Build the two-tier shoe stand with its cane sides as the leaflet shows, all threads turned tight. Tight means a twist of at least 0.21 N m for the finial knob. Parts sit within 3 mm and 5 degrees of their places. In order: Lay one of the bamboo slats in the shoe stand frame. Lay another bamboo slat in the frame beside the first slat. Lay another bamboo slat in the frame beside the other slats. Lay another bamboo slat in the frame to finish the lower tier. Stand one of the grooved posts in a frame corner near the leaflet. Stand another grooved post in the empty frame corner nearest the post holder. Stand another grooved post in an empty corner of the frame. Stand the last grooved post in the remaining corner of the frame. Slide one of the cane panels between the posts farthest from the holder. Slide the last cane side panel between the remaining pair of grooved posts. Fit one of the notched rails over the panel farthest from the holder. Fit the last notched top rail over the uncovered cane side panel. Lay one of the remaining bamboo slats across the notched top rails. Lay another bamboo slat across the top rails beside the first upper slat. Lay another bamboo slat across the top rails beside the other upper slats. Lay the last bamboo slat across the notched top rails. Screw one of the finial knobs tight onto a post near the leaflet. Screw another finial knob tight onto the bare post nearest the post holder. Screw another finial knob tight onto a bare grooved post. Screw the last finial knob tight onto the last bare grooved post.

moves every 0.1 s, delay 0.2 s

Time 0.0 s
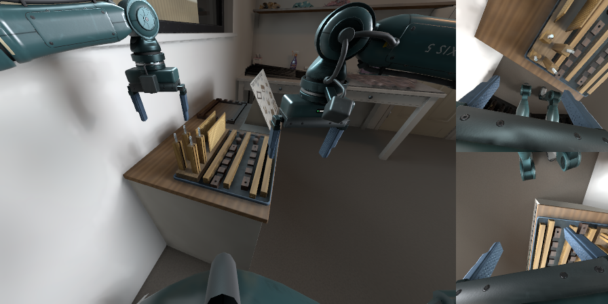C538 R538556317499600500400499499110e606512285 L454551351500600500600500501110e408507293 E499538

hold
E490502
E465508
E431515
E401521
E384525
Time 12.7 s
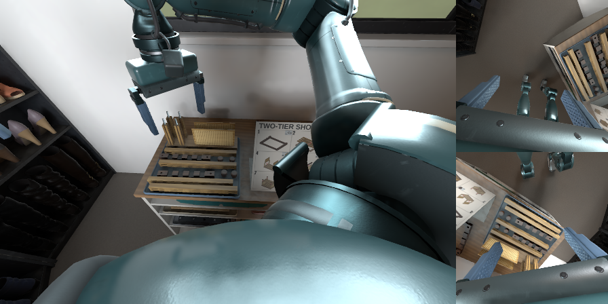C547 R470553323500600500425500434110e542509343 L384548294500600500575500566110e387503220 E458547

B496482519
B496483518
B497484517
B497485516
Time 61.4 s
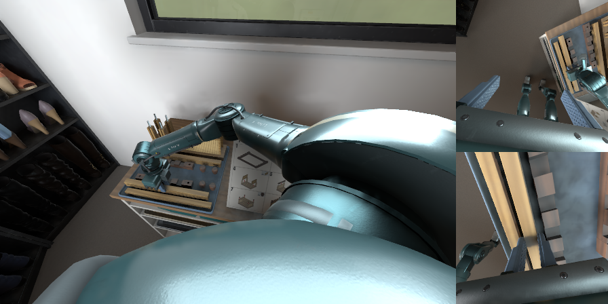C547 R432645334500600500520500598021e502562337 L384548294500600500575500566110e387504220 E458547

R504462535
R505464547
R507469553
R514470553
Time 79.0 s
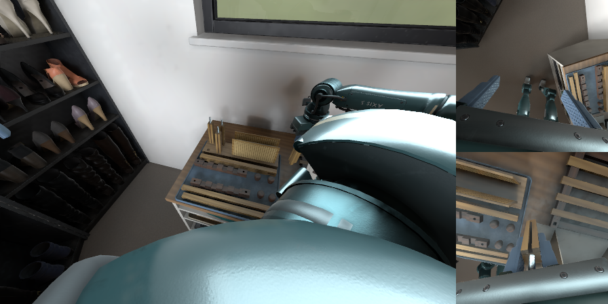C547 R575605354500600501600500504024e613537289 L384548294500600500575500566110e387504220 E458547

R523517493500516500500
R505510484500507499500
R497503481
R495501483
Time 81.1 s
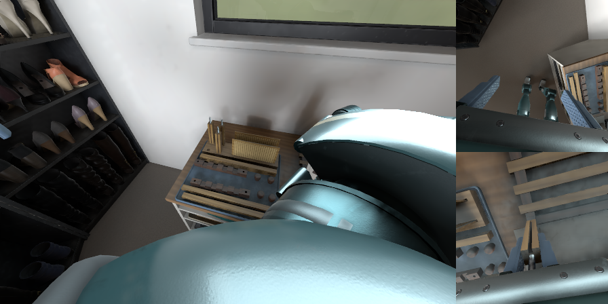C547 R589622346501600500596499471024e614538282 L384548294500600500575500566110e387503220 E458547

R500507500
R500504500
R500501500
hold
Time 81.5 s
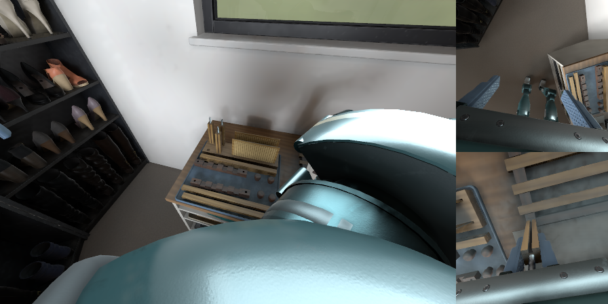C547 R589625346501600500596499471024e614538283 L384548294500600500575500566110e387503220 E458547

hold
R500500500500500501516
hold
R500500500500500500500
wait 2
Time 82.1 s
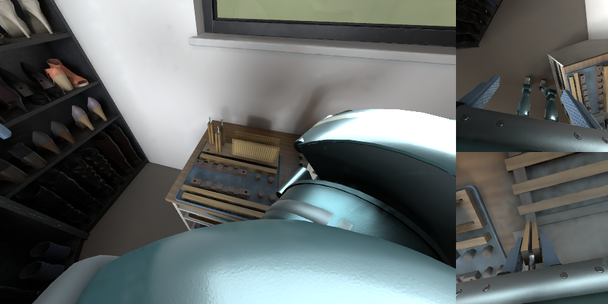C547 R589625346500600500596500471037e614538283 L384548294500600500575500566110e387503220 E458547

hold
R500493500e501502496
R500482500e502500492
R500466500e501495489 Le501499500
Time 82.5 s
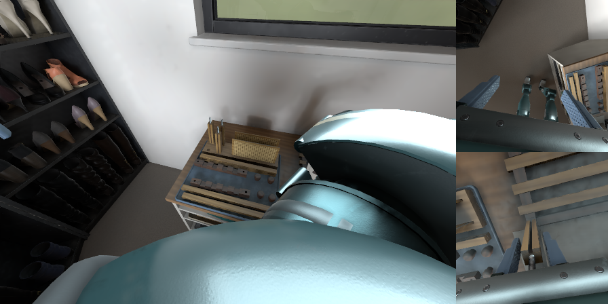C547 R589624346501600500596499471040e614539282 L384548294500600500575500566110e387503220 E458547

R500450500e501491488 Le501499499
R492446504499496500500e500493496
R477451512499490500500e498494514
R461466520500484500500e495497532
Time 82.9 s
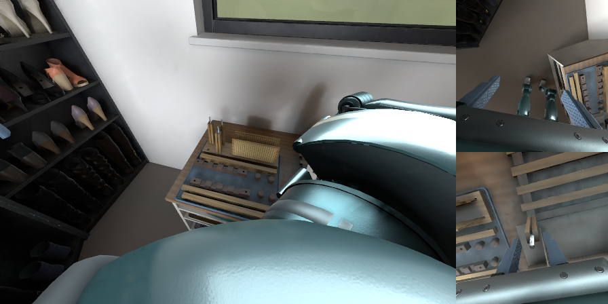C547 R586601348500600500597500475040e615535279 L384547294500600500575500566110e387503220 E458547

R448484526500479500500e490501548
R442496529500476500500e485504556
R442500530500476500500e478505559
R442500530500476500500e473506558
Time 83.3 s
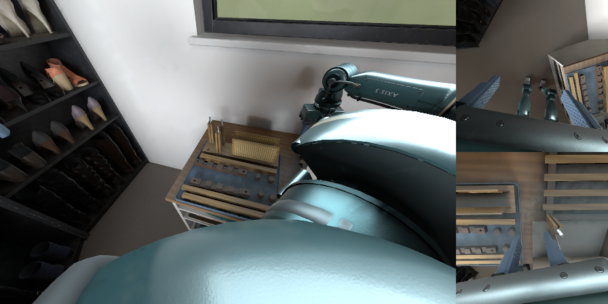C547 R567595357500600500600500502040e611536297 L384547294500600500575500566110e387503220 E458547

R442499530500477500500
R442499530500477501500
R442499529500476501500
R442499529501476500500
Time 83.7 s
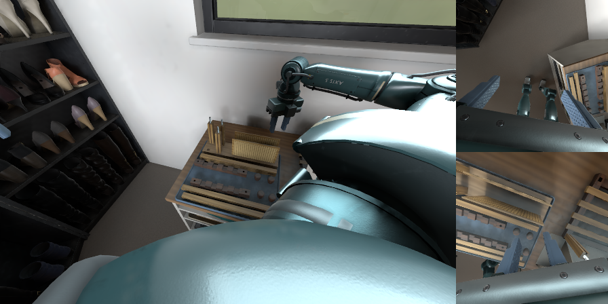C547 R542595371500600500593500537040e597538321 L384548294500600500575500566110e387503220 E458547

R442499530501476500500
R442499530500477501500
R442499530500477501500
R442500531501476500500e440501526
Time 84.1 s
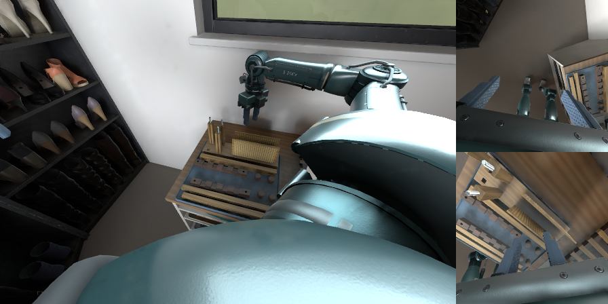C547 R516595384500600499574501567040e576540339 L384547294500600500575500566110e387503220 E458547

R442500531501476500500e436497521
R445505530501477500500
R449513528501479501500
R458517523501483501500
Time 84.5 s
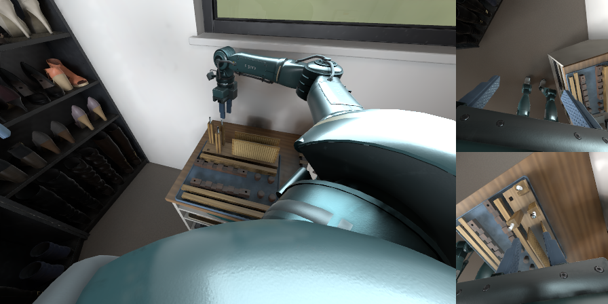C547 R491595397501600499546501589040e548540348 L384547294500600500575500566110e387503220 E458547

R473515515502489500500
R486510509502494500500
R496505505
hold
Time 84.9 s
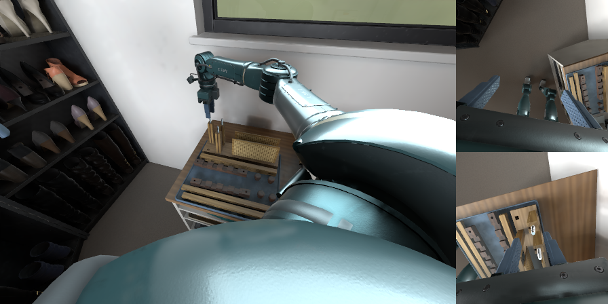C547 R478602403500600499528500596040e529543348 L384547294500600500575500566110e388503220 E458547

hold
hold
hold
R500509500
R500518500
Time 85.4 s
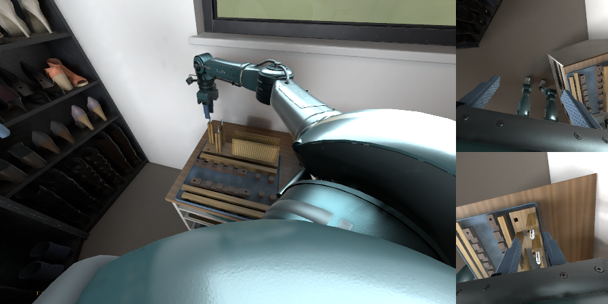C547 R478602404500600500528500596040e528543348 L384547294500600500575500566110e387503220 E458547

R500526500
R500529500
R500530500
R500529500
